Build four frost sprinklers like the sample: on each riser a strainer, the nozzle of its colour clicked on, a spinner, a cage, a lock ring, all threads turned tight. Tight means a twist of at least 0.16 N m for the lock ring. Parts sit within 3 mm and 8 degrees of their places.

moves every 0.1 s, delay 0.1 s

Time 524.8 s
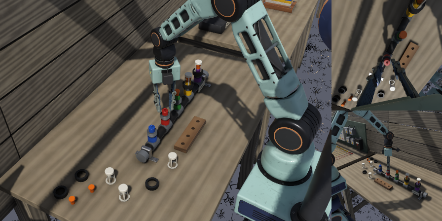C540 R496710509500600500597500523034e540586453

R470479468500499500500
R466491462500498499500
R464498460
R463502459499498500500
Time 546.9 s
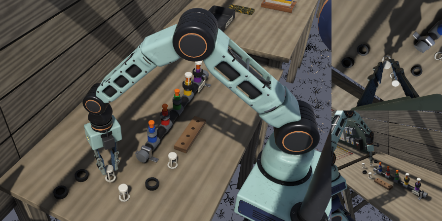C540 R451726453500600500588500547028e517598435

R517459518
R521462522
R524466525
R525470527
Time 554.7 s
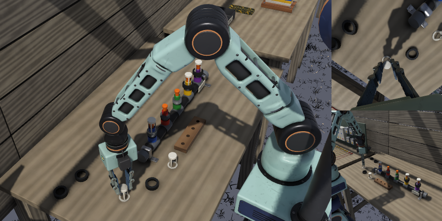C540 R463730436500600500588500547028e520594428

R503466506
R505457512
R508455519
R511457526
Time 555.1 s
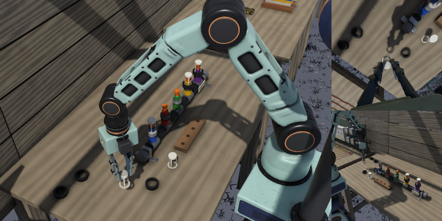C540 R465713441500600500588500547028e531586429

R514463532
R515468535
R516472538
R517475540
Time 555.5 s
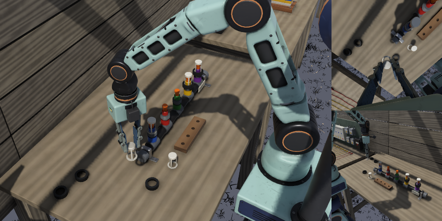C540 R472698455500600500588500547028e542580433

R518479543
R519483544
R520485545
R520488546
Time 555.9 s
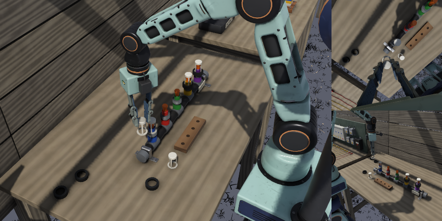C540 R481690474500600500588500547028e548578437

R520491547
R519495547
R520500546
R519504545
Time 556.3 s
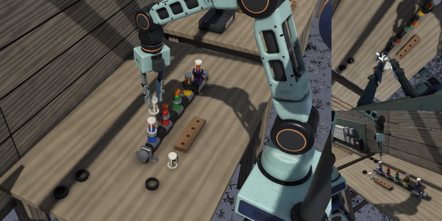C540 R490688495500600499588500547028e549579443

R518510542
R515515535
R510517522
R505515511
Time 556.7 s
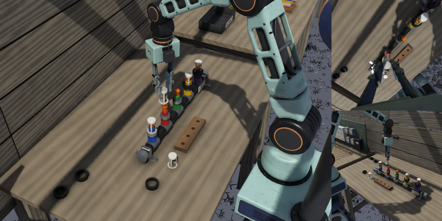C540 R497693510500600499588500547028e546582450

R501510503
R500505501
hold
hold
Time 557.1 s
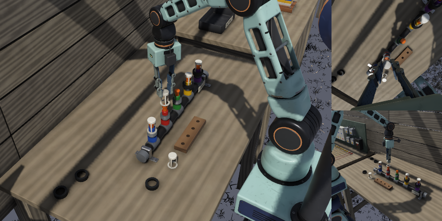C540 R497696511500600500588500547028e545583451

hold
R500503500
R500506500
R500508500
R500510499
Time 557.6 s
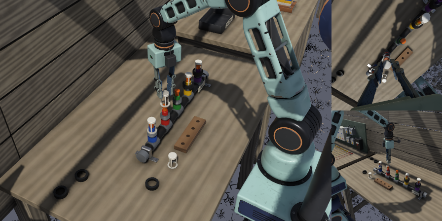C540 R497698511500600500588500547028e545583452

R500512499
R500514500
R500514500
R500513500
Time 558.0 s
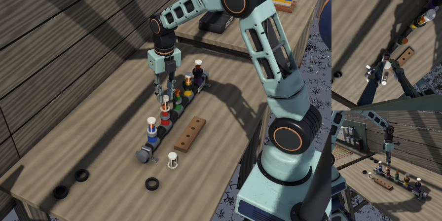C540 R497704510500600500588500547028e543585453

R500512500
R500511500
R500507500
R500504500
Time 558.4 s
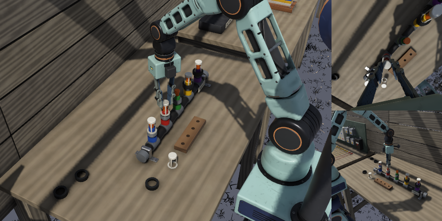C540 R497709511500600500588500547028e541586455

hold
hold
R500501500500499500511
hold
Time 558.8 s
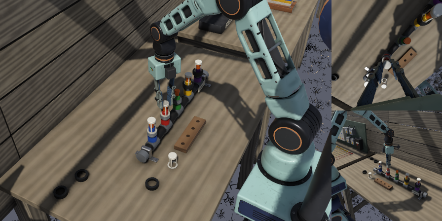C540 R497709511500600500588500547030e541587455

hold
hold
R500498500
R500490499
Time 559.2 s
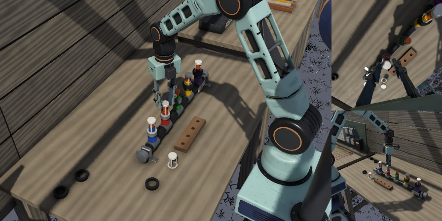C540 R497709511500600500588500547040e541586455

R501481496500500500505
R503479483
R505482468
R506490456
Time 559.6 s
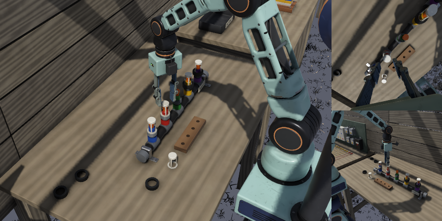C540 R498701503500600500588500547045e546582448

R507498451
R507507450
R507515452
R507525456
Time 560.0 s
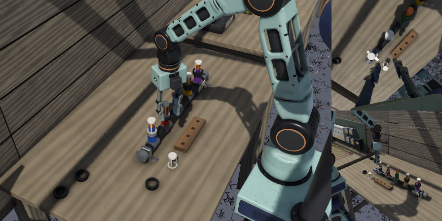C540 R501703481500600500588500547045e553577439

R506533463
R504540474
R502540485
R501532492
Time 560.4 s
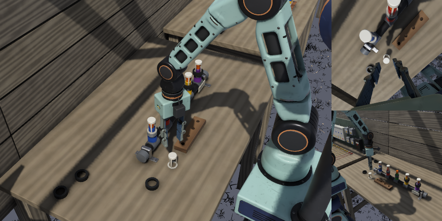C540 R503720469500600500588500547045e546579439

R501522496
R500511500
R500505500
hold
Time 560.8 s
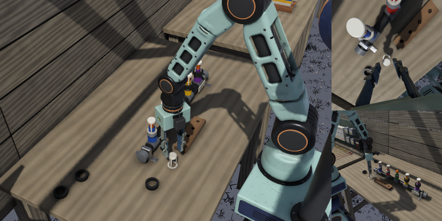C540 R503726468500600500588500547045e541582441

R500500500
hold
hold
R500505500
R500510500
